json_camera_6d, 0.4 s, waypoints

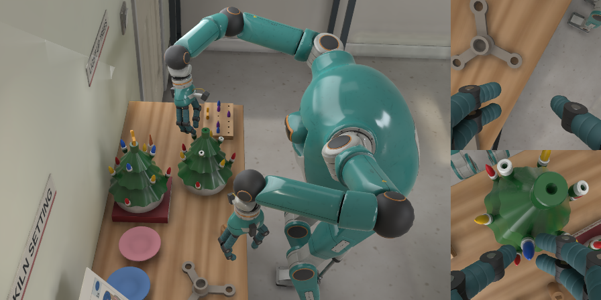R -102 -73 1620, 16 83 54, -42 55 -72, 18, tips 0 -18 146, 12 17 146, -12 17 147. L 44 245 1297, -4 71 70, 92 -26 31, 48, tips 0 33 146, 12 -32 147, -12 -32 147. Base. Camera 1282, 4 -71 -70
{"right": {"position": [-0.102, -0.073, 1.620], "rotation": [0.892, 0.115, -0.438, -0.424, 0.550, -0.719], "gripper": 0.018, "thumb": [0.000, -0.018, 0.146], "index": [0.012, 0.017, 0.146], "middle": [-0.012, 0.017, 0.147]}, "left": {"position": [0.044, 0.245, 1.297], "rotation": [-0.401, -0.653, 0.643, 0.916, -0.257, 0.310], "gripper": 0.048, "thumb": [0.000, 0.033, 0.146], "index": [0.012, -0.032, 0.147], "middle": [-0.012, -0.032, 0.147]}, "base": [0.000, 0.000, 0.000]}

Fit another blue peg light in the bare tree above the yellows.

{"right": {"position": [-0.107, -0.105, 1.603], "rotation": [0.884, 0.153, -0.443, -0.447, 0.556, -0.701], "gripper": 0.018, "thumb": [0.000, -0.018, 0.146], "index": [0.012, 0.018, 0.147], "middle": [-0.012, 0.018, 0.147]}, "left": {"position": [0.044, 0.245, 1.298], "rotation": [-0.401, -0.653, 0.643, 0.915, -0.257, 0.310], "gripper": 0.048, "thumb": [0.000, 0.033, 0.146], "index": [0.012, -0.032, 0.147], "middle": [-0.012, -0.032, 0.147]}, "base": [0.000, 0.000, 0.000]}
